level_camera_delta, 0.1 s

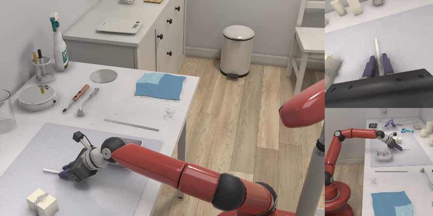R -323 892 922, -78 59 21, 26 0 97, 20. Camera 909, 0 57 82, 100 1 0

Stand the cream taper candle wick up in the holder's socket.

R500500500500500500480
